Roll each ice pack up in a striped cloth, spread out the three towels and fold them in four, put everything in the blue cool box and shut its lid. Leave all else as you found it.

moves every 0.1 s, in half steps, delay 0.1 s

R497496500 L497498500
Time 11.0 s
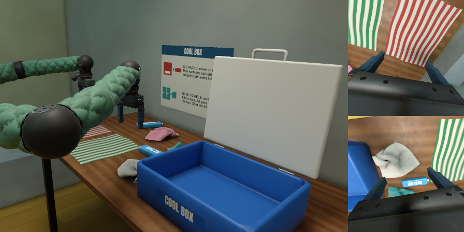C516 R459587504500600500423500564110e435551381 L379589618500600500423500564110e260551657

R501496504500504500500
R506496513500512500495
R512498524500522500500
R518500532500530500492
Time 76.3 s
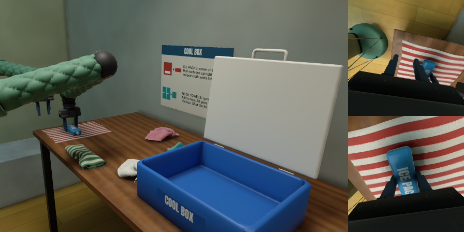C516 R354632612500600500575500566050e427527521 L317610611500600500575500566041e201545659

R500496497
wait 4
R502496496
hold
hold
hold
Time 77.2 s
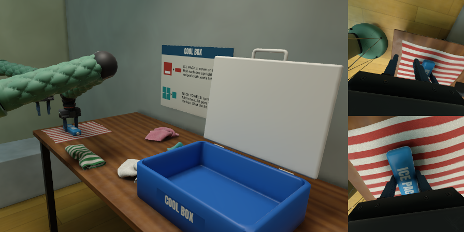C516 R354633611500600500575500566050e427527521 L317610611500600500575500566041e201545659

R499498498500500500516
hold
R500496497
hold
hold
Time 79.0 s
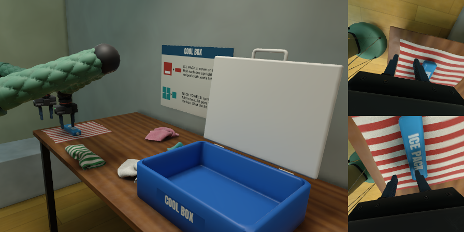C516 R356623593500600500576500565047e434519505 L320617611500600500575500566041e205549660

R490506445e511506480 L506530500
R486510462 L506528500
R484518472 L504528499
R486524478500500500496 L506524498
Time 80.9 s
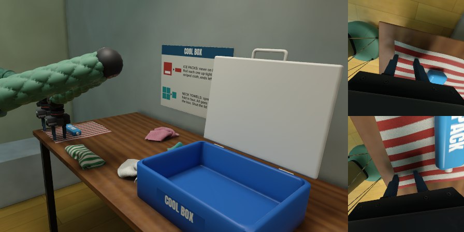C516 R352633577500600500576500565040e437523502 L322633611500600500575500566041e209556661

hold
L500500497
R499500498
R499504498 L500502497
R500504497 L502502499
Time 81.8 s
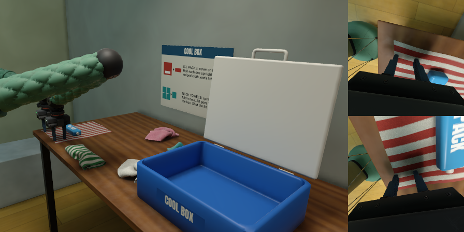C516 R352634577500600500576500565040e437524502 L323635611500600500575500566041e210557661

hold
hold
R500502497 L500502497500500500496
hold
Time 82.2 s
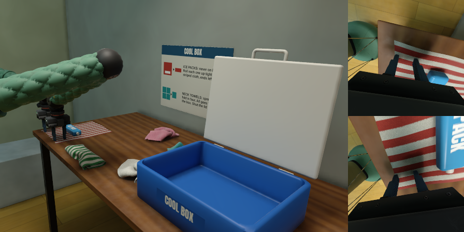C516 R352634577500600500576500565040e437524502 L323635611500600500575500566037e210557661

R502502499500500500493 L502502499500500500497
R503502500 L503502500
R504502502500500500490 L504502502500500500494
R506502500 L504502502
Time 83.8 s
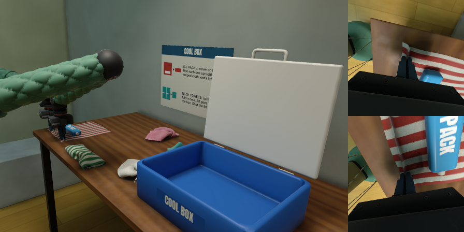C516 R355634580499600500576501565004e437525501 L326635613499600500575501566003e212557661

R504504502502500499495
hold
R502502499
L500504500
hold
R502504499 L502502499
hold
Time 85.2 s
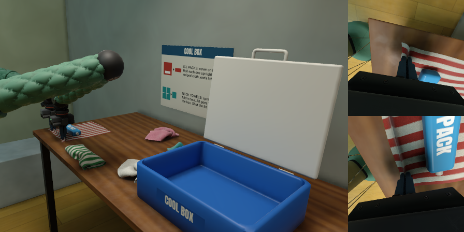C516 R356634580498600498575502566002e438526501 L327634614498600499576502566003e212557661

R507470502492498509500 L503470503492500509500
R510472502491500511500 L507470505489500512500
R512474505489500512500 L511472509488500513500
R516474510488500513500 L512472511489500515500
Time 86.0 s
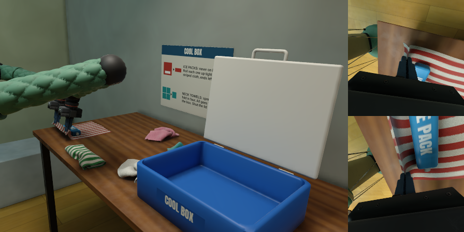C516 R360624584481597483573526564002e441529496 L331624618482597483573525563003e220554662

R516488510485500516500e502528511 L515486511486500517500e545498500
R516488510486500517500e502528511 L515486514486500517500
R518490511486500517500 L515488514486500517500
R519492513483500517500 L516492512486500517500
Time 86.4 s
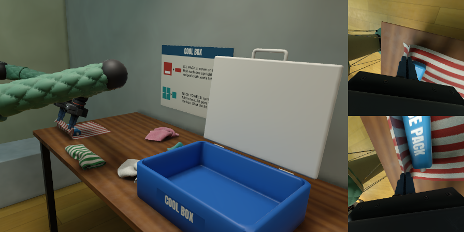C516 R363622587469591474569540560002e441534497 L334622621470591472569541560003e227553662

R519498513483498517500 L517498514487500519500
R519502513486498517500 L516500515486500517500
R519506513486500517500 L516504515486500517500
R519506513485500516500 L517506514486500517500
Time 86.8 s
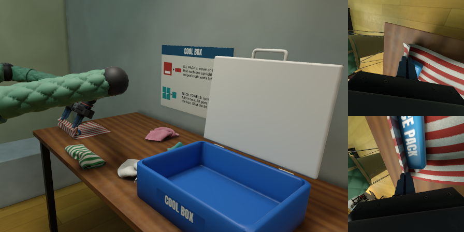C516 R367622591458583464562555555002e442540499 L338622624459583463563555555003e235555661

R518506511485500516500 L517506514488502516500
R518504511486500515500 L515504514489502515500
R516504510491500511500 L513502512492500512500e547504493
R513504509492500507500 L512502511494500508500e542492493
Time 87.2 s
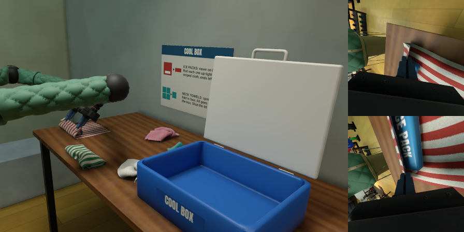C516 R371624594449574456556567549002e442547503 L342624628450574456556567549003e244559661

R511502506494498505500 L511500509495500507500e539490493
R512502508494498505510 L511500509497500505506e539494493
R513500509495500504506 L512500511e534502494
R515500511498500501512 L513500512498500501512e530510495
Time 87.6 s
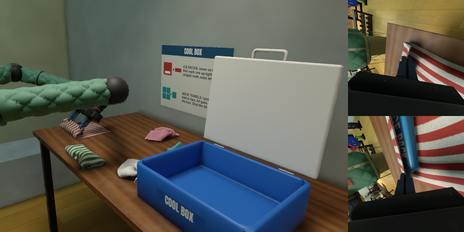C516 R374624596446570453553571546002e441550505 L344624630447570453553571546004e249555660

R513498509 L513500512e527510495
R515500511502500499512 L513498512502502499504
R516500512503500497500 L516498512503502497500
R516502512503500495504e492504518 L519496513505500496503
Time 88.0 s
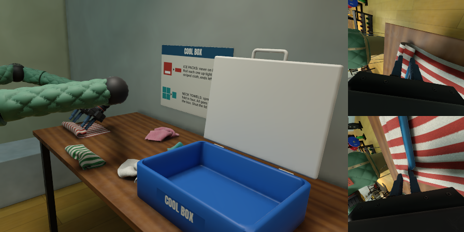C516 R377624599446570453553571546018e440551507 L347624633447570453553571546019e253555659

R517500514505500493500e490496519 L517496514506500495500
R517494514505500493500 L516494515506500495500
R515492511505500496500 L513492512505500496500
R511494509503500497500 L511494506503500497500
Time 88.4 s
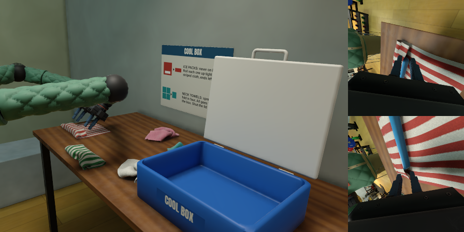C516 R381624602449573455555568548022e439549508 L351624637449574455556568548022e255555659

L507496502
R501496502502500499503 L503498500502500499503
hold
hold
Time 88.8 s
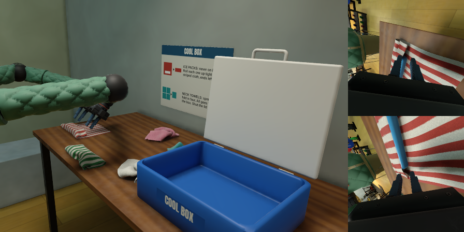C516 R382624603450574456556567549025e439548508 L353624637450575456556567549025e256554658

hold
R500498497
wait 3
R498494494503500495503 L495492497503500495503
R495490488509500489511 L489490494509500489511
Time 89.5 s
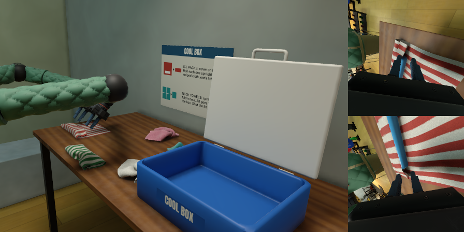C516 R382624603450574456556567549025e439548508 L353624637450575456556566549025e256554658

R493486482515500484500 L483486493516500481500
R491486481519500479509 L481486493519500479509e460482506
R490488482522500476500 L479488491522500476500e457482505
R490492482522500476508 L482494492522500476508e461488504
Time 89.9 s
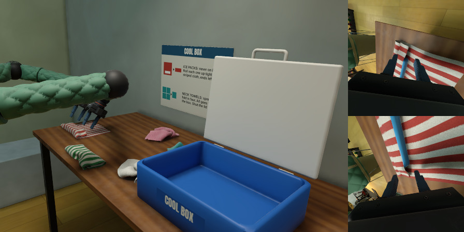C516 R381622600458583463562555555045e441542503 L350622636459584464563555555045e247551660

R493496482522500476500 L485496492520500477500e459494504
R493496485522500476508 L486496493520500477508e463494503
R493498485522500476500 L485498492522500476500e457494503
R491498487522500476505 L487498491520500475505
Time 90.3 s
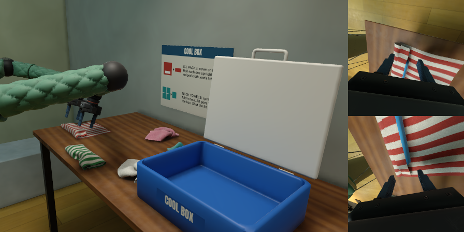C516 R379622597474594478571534562061e441534497 L346622635474594478571534562061e236547661

R488504486520500475500 L487504488522500476500
R488510486519500476504e493472501 L487510488520500477504
R491514489519500479500 L492514491519500479500
R495516494517500483500 L496516495514500483500
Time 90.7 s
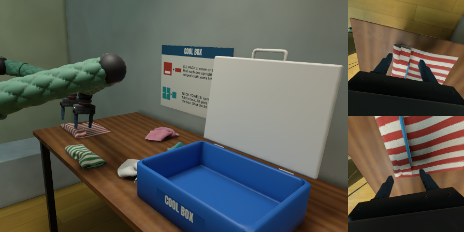C516 R377623595492599492575511565070e440527495 L344623633492599493575511565070e226546661

R497520497 L499522496509500489500
R502524499503500497500 L499526496
R503526497 L500524497
R500522497 L502520499
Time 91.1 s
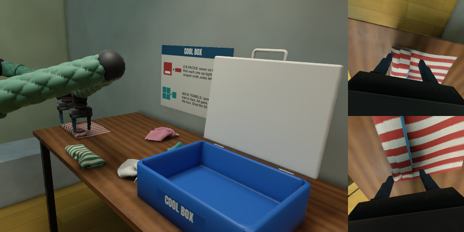C516 R377628594500600499575501566070e440526495 L343628633500600500575500566070e222548661

R499514496 L499512498
R500506497 L499504498
R503500500 L503500500
R505498503 L507498502
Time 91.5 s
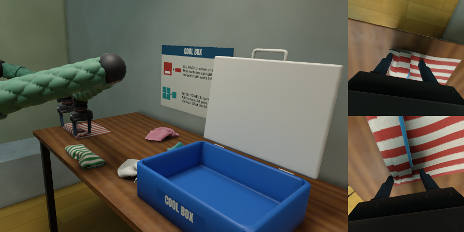C516 R377632594500600499575501566070e440528496 L343631633500600500575500566070e223550661

R508498506 L508498503
R509498508 L508498506e518500500
R511496506 L509498508
R511496506 L511496506
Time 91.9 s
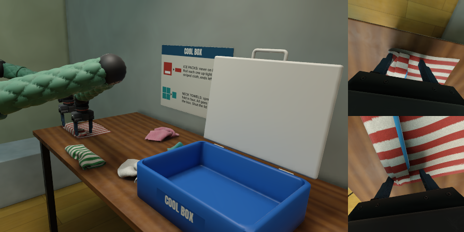C516 R378632596499600499575501566070e440529496 L345632634500600500575500566070e224549661

R511496506 L511496506
R508498506 L511496506
R507496505 L510496505
R508494503e495502512 L508494503
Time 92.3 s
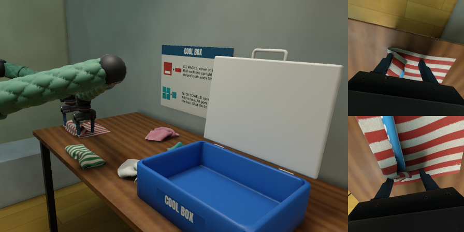C516 R380631598499600499575501566070e440529497 L347631636500600500575500566070e226549661

R508492503 L505492503
R507490505 L505488503
R505488503 L505486503
R505488503 L505486503
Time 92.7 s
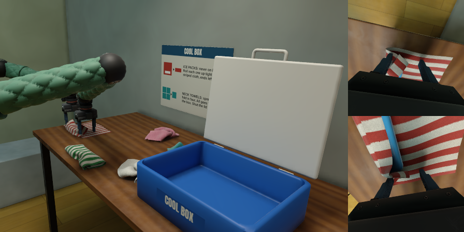C516 R382631599499600499575501566070e440528497 L348630637500600500575500566070e227549661

R505488503 L505488503
R504488502 L505488503
R504486502 L505486503
R505486503 L505484503
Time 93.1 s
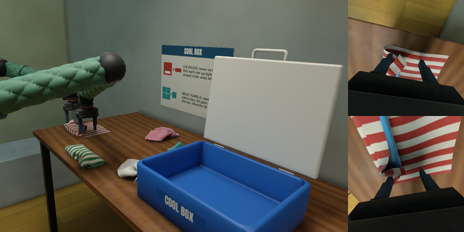C516 R383628600500600499575501566070e440527496 L350628638500600500575500566070e228548661

R505486503 L505484503
R507486502 L505484503
R508486503 L507486502
R507486505 L508486503
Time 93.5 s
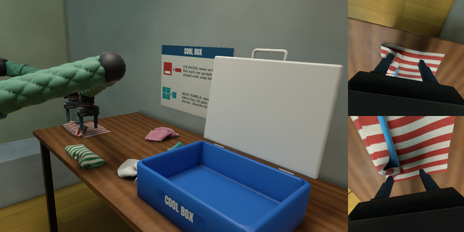C516 R384626601500600499575501566070e440526496 L351626640500600500575500566070e228547661

R508486506 L510486505
R511486506 L509486508
R513486509 L513488509e523498499
R513488509 L513488509
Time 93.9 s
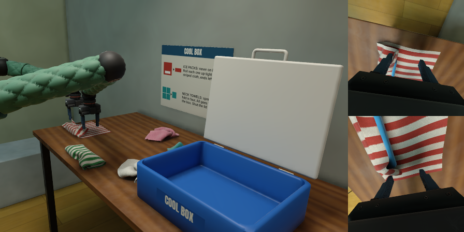C516 R386624603500600499575501566070e440526496 L353623641500600500575500566070e229547661

R511490509 L512488508
R508492506 L507490505
L504494502
hold
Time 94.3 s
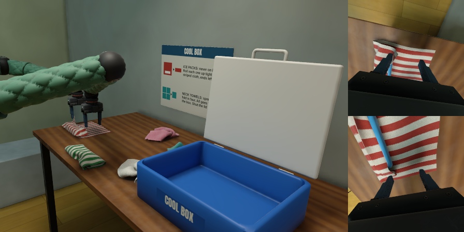C516 R389622605499600499575501566070e440526496 L355622643500600500575500566070e231545661

R500496497
hold
hold
R505496496 L498502491
R512494492502502499497 L497506484
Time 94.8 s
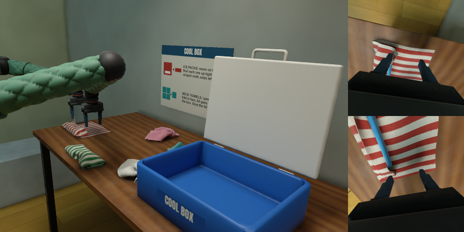C516 R389622605500600499575501566070e440526496 L356622643500600500575500566070e232545661

R519494489 L497510476
R524494485 L499510472
R524492482500500500497e505504490 L502510469
R524492482500500500495 L505506472
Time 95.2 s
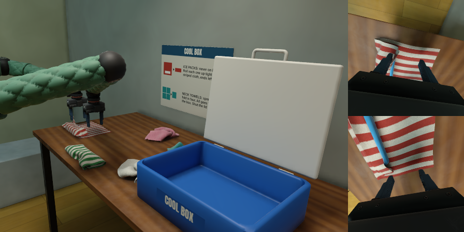C516 R393621603500600500576500565067e441526493 L355624639500600500575500566070e232546661

R523494480 L509502474
R521496479 L512500474
R521496479 L516498473
R521496479500500500497 L519498473e537502497
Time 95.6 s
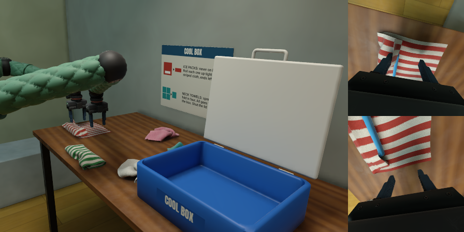C516 R398620600500600500576500565062e442525487 L357626634500600500575500566070e235547661

R521496479 L520498475e539498496
R521494479 L522496473
R521494479 L522496473
R521494482500500500496 L522496476
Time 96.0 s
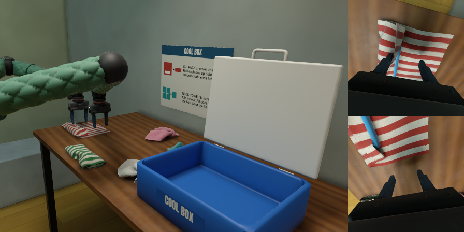C516 R403620596500600500576500565059e444526482 L361626629500600500575500566070e241546660

R520496483 L522498476
R521496482 L520498477
R520496480e504504489 L519498476
R518494481502500499496 L520496475
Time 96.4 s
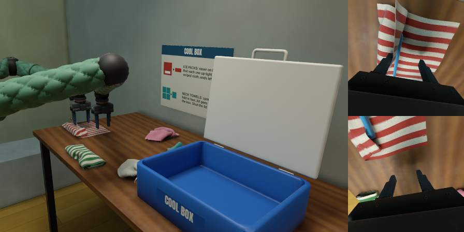C516 R407620592500600500576500565055e446527477 L366626624500600500575500566070e247546659

R518494481 L520496475
R520496483 L520498477
R518496484 L520498477e540504492
R518496484499500498497 L521498479
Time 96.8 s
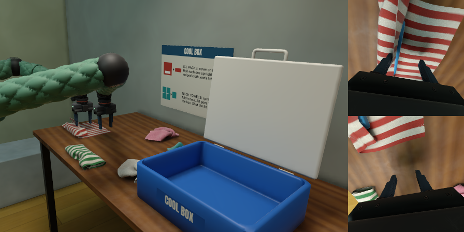C516 R412619588500600501576499565051e447527471 L371626619500600500575500566070e253546658

R518496484 L520496477500500500500
R518498484 L519498479
R518496484 L521496482
R520496483500500500496 L524496482
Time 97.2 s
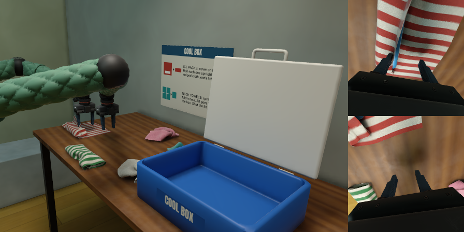C516 R416619585501600500576499565048e448527467 L376626614500600500575500566070e259545657

R520496483 L524496485
R519498486 L524496488
R512498492 L519496494e528504492
R507498496500500500497 L514496501
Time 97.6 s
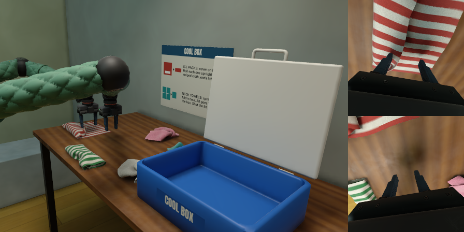C516 R421619582500600501576499566044e449529463 L381625611500600500575500566070e265546655

R503496500 L512492505
R501496502e497498518 L511490506
R500496503e499502517 L512488511
R501496504e500506516 L513486515
